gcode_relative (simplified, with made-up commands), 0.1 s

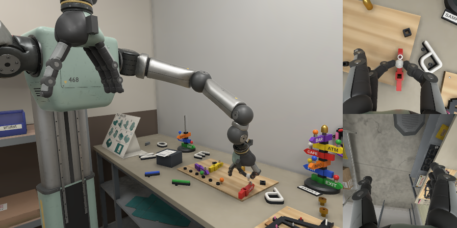R 444 -196 486, 0 0 -100, 0 100 0, 126, tips 0 -75 145, 23 74 147, 0 74 147, -23 74 147. L 549 467 85, 0 50 -87, 99 -9 -5, 13, tips 0 15 144, 23 -84 143, 0 -15 146, -23 -78 145. Base. Camera 880 -448 485, -63 77 -13, 78 63 -4

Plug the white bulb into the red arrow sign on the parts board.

T2 G91 G1 X-0.1 Y3.6 Z-1.0 A0.0 B0.0 C0.0 S0.0
